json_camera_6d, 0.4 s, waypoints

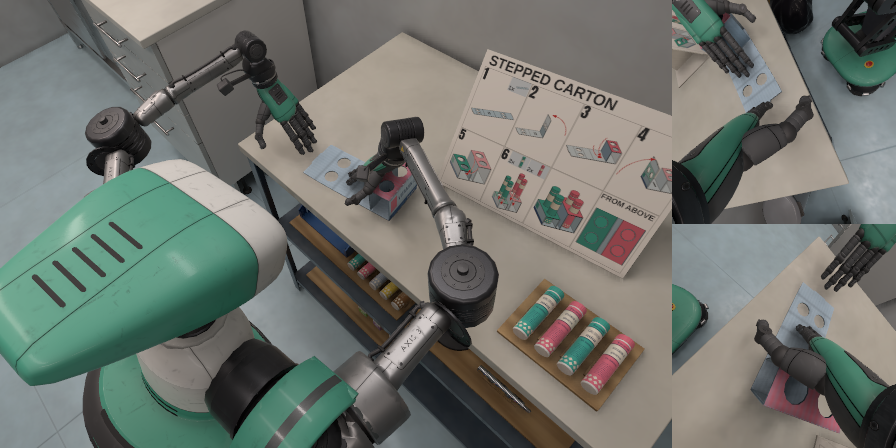R 111 -56 1073, 34 70 63, -64 -32 70, 66, tips 90 72 72, 27 146 95, 5 161 93, -18 147 95, -39 124 84. L -156 -235 1186, -25 33 91, -78 -63 2, 61, tips 90 -72 73, 26 -143 97, 4 -154 102, -18 -147 96, -39 -125 83. Base. Camera 878, -10 -56 -82
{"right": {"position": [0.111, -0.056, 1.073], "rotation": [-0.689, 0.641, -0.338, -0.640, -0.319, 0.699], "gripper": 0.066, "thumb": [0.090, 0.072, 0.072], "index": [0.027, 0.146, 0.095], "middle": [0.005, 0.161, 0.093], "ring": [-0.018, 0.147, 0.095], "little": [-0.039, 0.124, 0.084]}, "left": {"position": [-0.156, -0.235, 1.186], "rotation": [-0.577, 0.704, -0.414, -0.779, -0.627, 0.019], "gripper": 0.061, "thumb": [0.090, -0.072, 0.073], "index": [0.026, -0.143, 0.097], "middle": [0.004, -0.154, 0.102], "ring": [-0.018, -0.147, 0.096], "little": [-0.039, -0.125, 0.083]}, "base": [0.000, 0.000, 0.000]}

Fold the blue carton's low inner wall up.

{"right": {"position": [0.114, -0.046, 1.079], "rotation": [-0.686, 0.634, -0.357, -0.621, -0.255, 0.741], "gripper": 0.050, "thumb": [0.091, 0.072, 0.072], "index": [0.026, 0.141, 0.099], "middle": [0.009, 0.147, 0.110], "ring": [-0.018, 0.142, 0.100], "little": [-0.039, 0.125, 0.083]}, "left": {"position": [-0.148, -0.221, 1.201], "rotation": [-0.577, 0.706, -0.412, -0.773, -0.634, -0.005], "gripper": 0.062, "thumb": [0.090, -0.072, 0.074], "index": [0.026, -0.143, 0.097], "middle": [0.005, -0.154, 0.101], "ring": [-0.018, -0.147, 0.095], "little": [-0.039, -0.124, 0.084]}, "base": [0.000, 0.000, 0.000]}
